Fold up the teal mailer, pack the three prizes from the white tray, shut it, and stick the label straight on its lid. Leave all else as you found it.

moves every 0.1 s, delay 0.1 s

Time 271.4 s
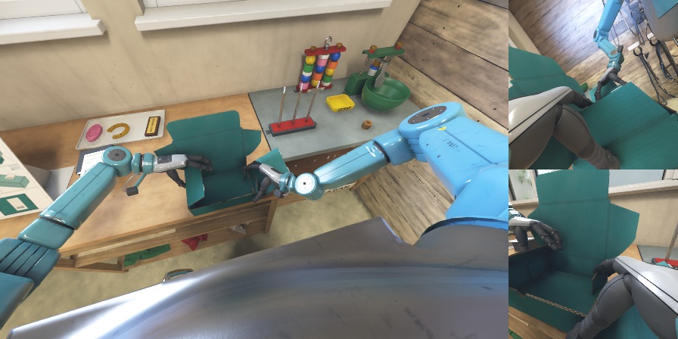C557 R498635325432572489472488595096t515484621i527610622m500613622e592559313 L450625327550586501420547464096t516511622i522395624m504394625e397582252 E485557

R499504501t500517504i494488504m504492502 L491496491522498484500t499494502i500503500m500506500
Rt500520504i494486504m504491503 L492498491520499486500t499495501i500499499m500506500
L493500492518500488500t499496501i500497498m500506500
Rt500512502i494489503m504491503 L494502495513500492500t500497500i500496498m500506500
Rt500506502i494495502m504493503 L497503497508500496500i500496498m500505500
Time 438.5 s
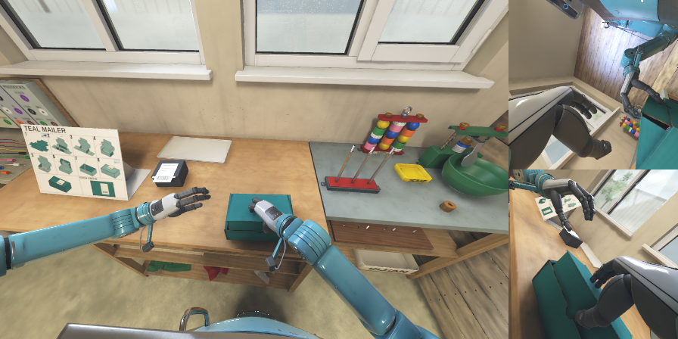C545 R505625321481594529449465579058t515511624i521584625m504583625e578608241 L460607327577541549450586508056t515489624i522418625m504417626e378566262 E503545

R498497500483500489500i500496500
R497497499480500487500i500495500e487489545
R497500498480499487500t500501500e494483548
R499505498484499489500t501498500e498483540
R500508498488500492500e496489525
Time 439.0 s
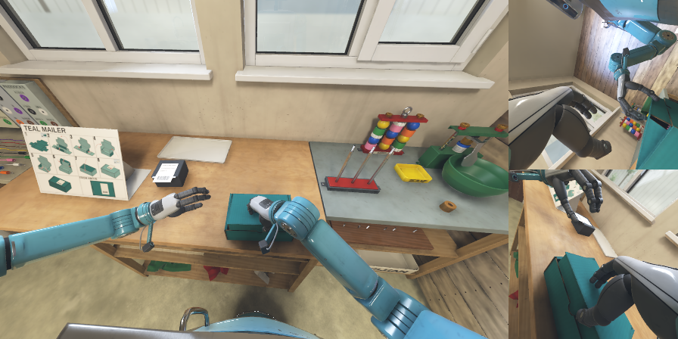C545 R505624319497600504446495584055t514513624i521583626m504583625e574604257 L460607327577541549450586508056t515489624i522418625m504417626e378566262 E503545

R500507498493500496500
hold
hold
R500500500i501498500
Ri501499500
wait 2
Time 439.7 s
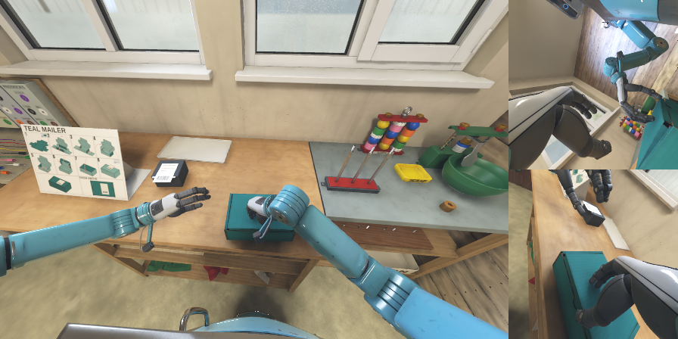C545 R505626319504600493445508583055t515511624i522580625m504583625e573601264 L460607327577541549450586508056t515489624i522418625m504417626e378566262 E503545

Ri500501500
R500501500
R500505500499500499500i499502500
R500508500498500498500
R500509500i499503500 L501501500
R500507500
R501505500i500503500
R501500500
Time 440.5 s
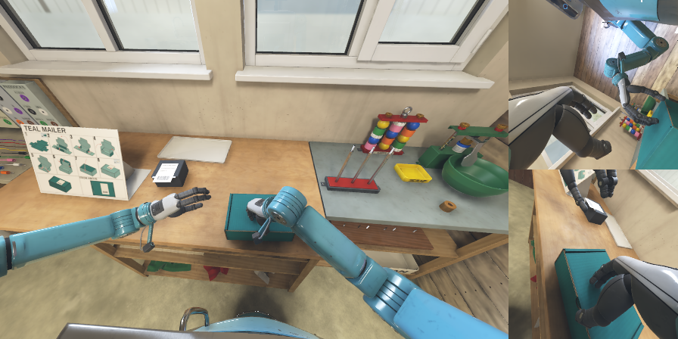C545 R505629318506599492445510583056t515511624i521582625m504583625e572602263 L461607327577541549450586508056t515489624i522418625m504417626e378566262 E503545

R501492500i500503500
R500480499501500500500e505492512
R500463493505500504500i500499500e512490512
R501456488508500506500e513494506
R501470490506500504500
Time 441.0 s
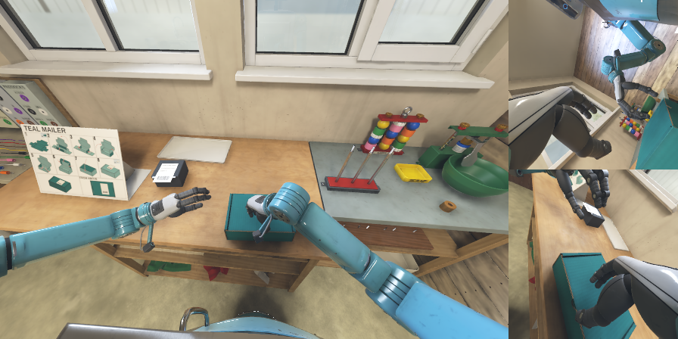C545 R505621317504600495445507583057t515511624i521584625m504583625e575599266 L461607327577541549450586508056t515489624i522418625m504417626e378566262 E503545

R500489497
hold
hold
hold
Lt500501500i499498500m500501499
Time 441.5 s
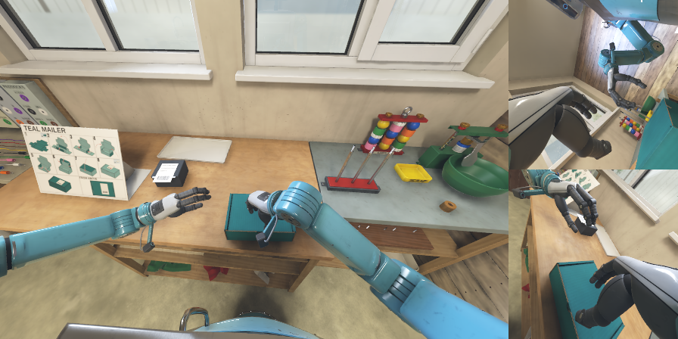C545 R505613315500600500445500584057t515511624i521583625m504583625e576599267 L461607327577541549450586508056t515489624i522418625m504417626e378566262 E503545

R500500500 Lt500506501i498492501m500514494
Lt500514501i496485501m501532477
Lt500520499i495483499m502536459
Lt501517498i496485497m501524457
Lm501509475
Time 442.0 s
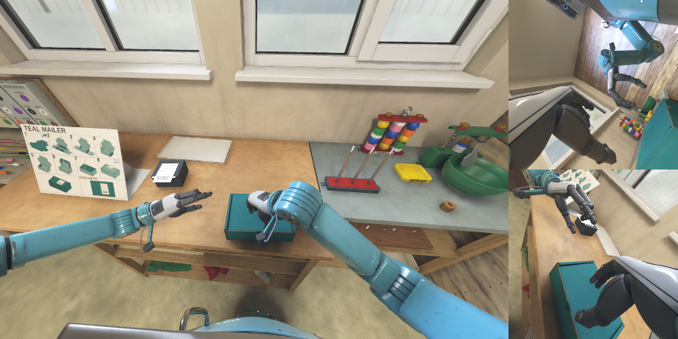C545 R505613315500600500445500584057t515511624i521583625m504583625e576599267 L461607327577541549450586508063t515505625i517401626m505453594e378566262 E503545

Lm501503491
Lm500500496
hold
Lm500499497
hold
R506500503500499500500t500504500i500496500m500496500 L495501501500498500500t499492501i499510502
